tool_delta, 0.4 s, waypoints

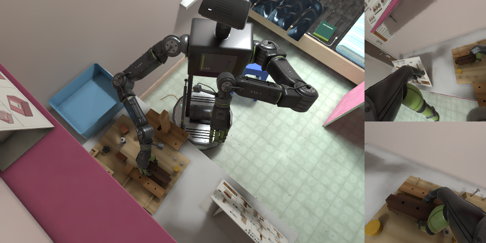R -146 1205 203, 34 91 -24, -57 0 -82, 44, tips 15 17 124, 24 75 125, 7 75 125, -10 40 60, -21 39 55. L 137 910 323, 0 100 0, 11 0 99, 96, tips 15 12 123, 21 -106 124, 4 -106 125, -13 -107 122, -28 -104 102. Base. Camera 1261, 1 93 36, 100 -1 0

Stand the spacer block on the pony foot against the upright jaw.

R533502439502504479485t504538488i498480495m499481494r500501496l500501497 L500500500500500500500 B500500500
